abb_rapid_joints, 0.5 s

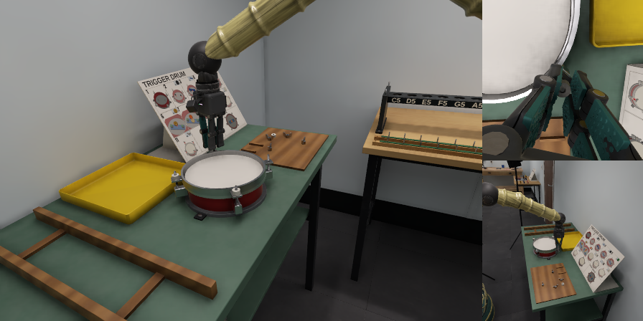R joints 128 7 14 71 -18 -59 -54, 925 -190 96, 1 0 -100, 92 -39 1, 13. Torso joints 527. Base. Camera 490 482 417, 41 -80 -44, -90 -43 -6
MoveAbsJ [128.2,7.0,14.3,70.9,-18.0,-59.5,-54.2], vmax, fine, tool0;
g_MoveTo 13.1;
Set_torso [527.0];
Set_base [0.0,0.0,0.0];

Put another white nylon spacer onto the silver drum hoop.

MoveAbsJ [127.8,7.0,14.3,71.0,-18.0,-58.9,-54.2], vmax, fine, tool0;
g_MoveTo 24.2;
